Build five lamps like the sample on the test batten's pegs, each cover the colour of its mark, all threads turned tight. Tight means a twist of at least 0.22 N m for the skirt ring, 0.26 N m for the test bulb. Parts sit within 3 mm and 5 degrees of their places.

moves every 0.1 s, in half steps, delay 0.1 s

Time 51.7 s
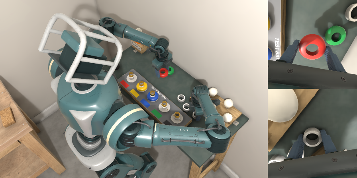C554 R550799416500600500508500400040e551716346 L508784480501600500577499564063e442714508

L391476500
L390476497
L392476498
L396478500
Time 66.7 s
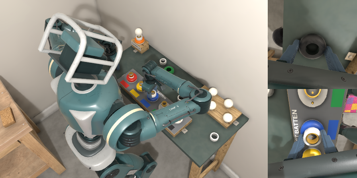C554 R493785445500600500431500427039e542719388 L437799513500600500564500423062e370711513

R503502500498620499500
R503502500500622497500
R501500498500622497500
R501500498501620498500
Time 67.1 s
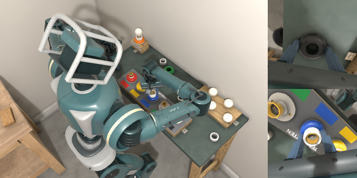C554 R493785445499600500400499507039e542722388 L437799513500600500564500423062e370712513

R501500498501620498500
R503500500500620497500
R503500500498622499500e497516497
R501502498500622500500
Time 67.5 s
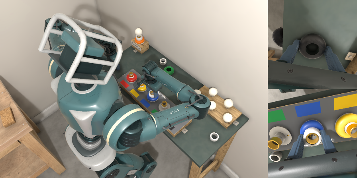C554 R493785445500600500442500581039e542726387 L437799513500600500564500423062e370712513

R501502498501614498500
R501500498498576499500
R501500498498536499511
hold
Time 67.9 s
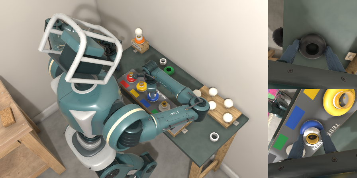C554 R494785445500600500507500600041e541730386 L437799513500600500564500423062e370711513

hold
hold
hold
hold
R500502500500468500500
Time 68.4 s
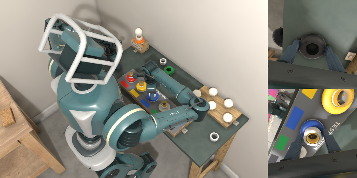C554 R494785445500600500507500600050e541730386 L437799513500600500564500423062e370711513

R500502500500432500500
R500500500499404502500
R500500500499388502500
R500500500500382500500
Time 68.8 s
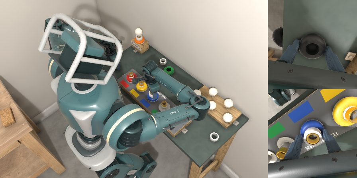C554 R494785445500600500447500585050e541727386 L437799513500600500564500423062e370711513

R500500500500380500500
R500500500499380502500
R500500500499380502500e502476507
R499500502500378500500
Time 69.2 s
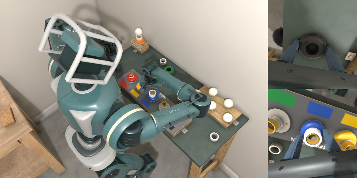C554 R494785445499600500401499513050e542723387 L437799513500600500564500423062e370712513

R500498500500378500500
R500498500500380500500
R500500500500380500500
R500500500499380502500
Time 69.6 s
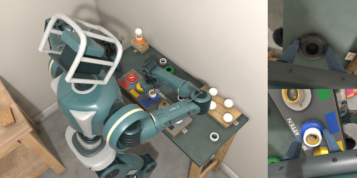C554 R494785445500600500427500431050e543719388 L437799513500600500564500423062e370712513

R500500500497380500500
R500500500500380500500
R499500502500378500500
R500500500500380500500
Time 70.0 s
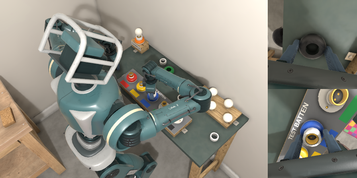C554 R494785445500600500507500400050e543716389 L437799513500600500564500423062e370712513

R500500500499380502500
R500500500499380502500e500482503
R502500501498378499500
R500500500498378499500
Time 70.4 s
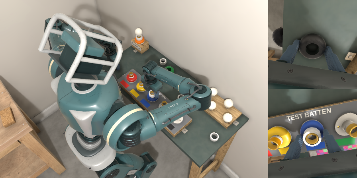C554 R494785445500600500575500433050e543714389 L437799513500600500564500423062e370712513

R500500500500388500483
R500500500500428500500
hold
R500500500
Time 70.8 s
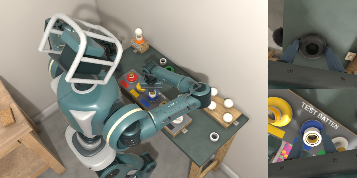C554 R493785445500600500600500492040e542711390 L437799513500600500564500423062e370711513

R500500500500506500500
R500500500500540500492
R500500500500576500500
R500500500500602500500
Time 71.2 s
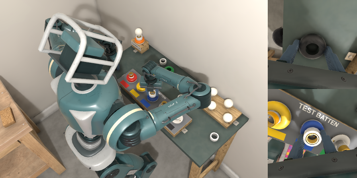C554 R493785445500600500594500465039e542712390 L437799513500600500564500423062e370711513

R500500500500614500500
R500500500502620501500
R500500500503620500500
R501500498501620498500e501504498
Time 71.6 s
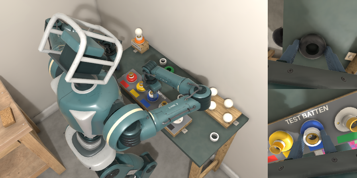C554 R493785445500600500536500407039e542715389 L437799513500600500564500423062e370711513

R500500500500622500500
R500500500500622500500
R501500498501620498500
R501500498501620498500
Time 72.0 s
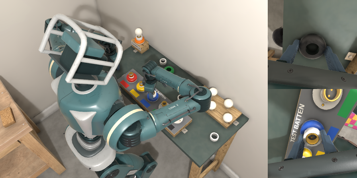C554 R493785445500600500460500408039e542716389 L437799513500600500564500423062e369712513

R501500498500622500500
R501500498500622500500
R501500498498620499500
R501500498498620499500
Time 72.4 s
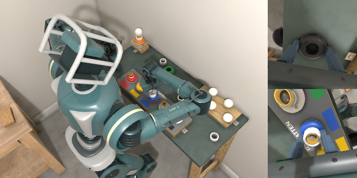C554 R493785445499600500401499483039e542721388 L437799513500600500564500423062e370712513

R501502498500620497500
R501502498501622498500
R501502498500622500500
R501500498500620500500
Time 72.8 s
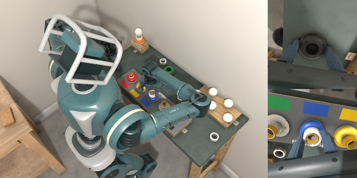C554 R493785445499600500425499566039e542725387 L437799513500600500564500423062e370712513

R501500498498620499500
R501500498498620499500
R501502498498614499500
R500500497500578500500
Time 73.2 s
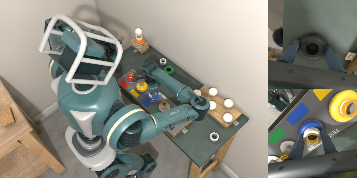C554 R494785445500600500491500600039e541729386 L437799513500600500564500423062e369712513

R500500497500536500511
R500500497498510499500
hold
R499500502
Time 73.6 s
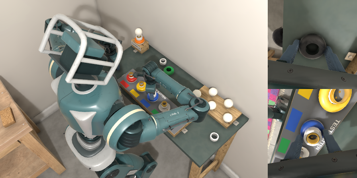C554 R494785445500600500517500599050e541731386 L437799513500600500564500423062e370712513

hold
hold
hold
R500500500500468500500
R500500500500432500500
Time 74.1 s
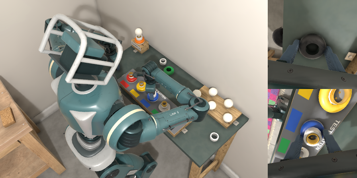C554 R493785445500600500515500599050e541730386 L437799513500600500564500423062e370712513

R501500498499404502500
R501500498499390502500
R502500501499382502500
R502500501500380500500e503472505
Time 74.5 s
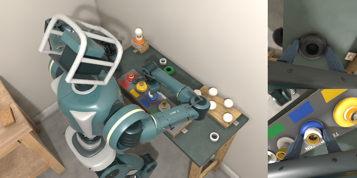C554 R494785445500600500455500589050e542728386 L437799513500600500564500423062e370712513

R500500500500378500500
R500500500500378500500
R500500500499380502500
R500500500499380502500
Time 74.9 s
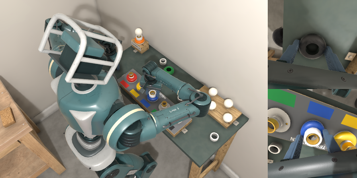C554 R494785445500600500401500511050e542722387 L437799513500600500564500423062e370712513

R499500502500380500500
R500500500500380500500
R500500500500378500500
R500498500500378500500
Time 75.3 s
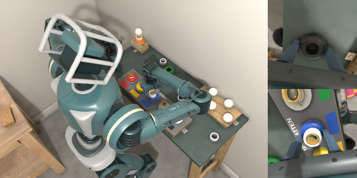C554 R494786445500600500421500439050e542719388 L437799513500600500564500423062e370712513

R500500500497380500500
R500500500497380500500
R500500500500380500500
R500500500500380500500e502482501
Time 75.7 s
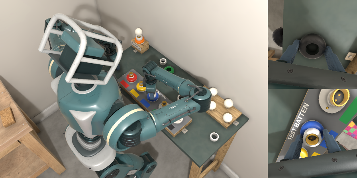C554 R494785445500600499498499400050e542716389 L437799513500600500564500423062e370712513

R500500500499380502500
R500498500499378502500
R500500500500380500500
R500500500500388500484
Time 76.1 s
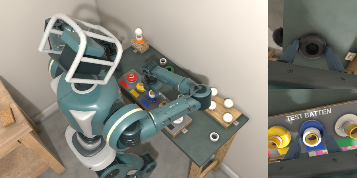C554 R494785445499600500576500435050e543713389 L437799513500600500564500423062e370712513

R500500500498428499500
R500500500498472499500
hold
R501500498500506500500
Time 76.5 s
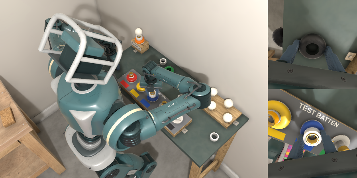C554 R493785445500600500599500483039e542712390 L437799513500600500564500423062e370712513

R501500498500528500492
R501500498500556500500
R500500500500586500500
R500500500500608500500e500504500
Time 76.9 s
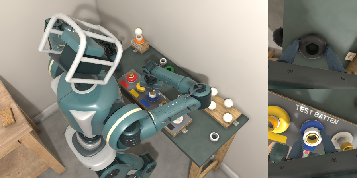C554 R493785445500600500590500457039e542713390 L437799513500600500564500423062e370712513

R501500498500618500500
R501500498501620498500
R501500498501620498500
R503502500500618500500
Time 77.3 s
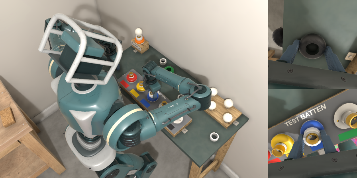C554 R493785445500600500536500407039e543714389 L437799513500600500564500423062e370712513

R503502500500618500500
R501502498500620500500
R501502498500620497500
R501502498500620497500
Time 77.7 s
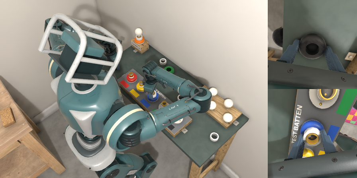C554 R493785445499600500443500418039e543718388 L437799513500600500564500423062e370712513

R501502498498620499500
R501502498500620500500
R501502498501618498500
R501502498500618497500
